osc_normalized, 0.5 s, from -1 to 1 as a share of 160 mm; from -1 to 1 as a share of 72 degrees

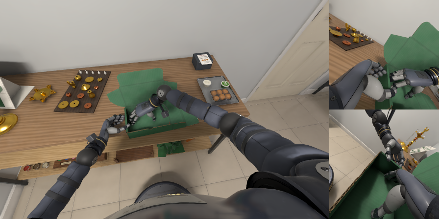R 505 37 819, 0 10 -100, -6 99 10, 96, tips 18 -11 122, 21 105 124, 4 106 125, -12 107 122, -28 104 103. L 485 128 869, 37 -86 -35, -92 -39 -1, 50, tips 29 -14 124, 21 -78 125, 4 -79 125, -12 -80 122, -28 -82 109. Base. Head -10 55. Camera 116 -13 1461, 57 -10 -82, -17 -98 0

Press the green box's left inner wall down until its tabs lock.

[-0.016, -0.026, -0.003, 0.002, -0.001, -0.023, -0.40, -0.009, 0.107, 0.014, -0.001, -0.102, 0.006, 0.000, -0.094, 0.006, 0.000, -0.089, 0.000, 0.002, -0.086, 0.037, 0.003, 0.007, 0.086, -0.035, 0.091, -0.009, -0.88, -0.036, 0.178, -0.026, 0.003, -0.193, 0.005, 0.000, -0.144, 0.000, 0.000, -0.142, 0.000, -0.001, -0.123, -0.035, 0.000, 0.000, 0.000, 0.000, 0.000]
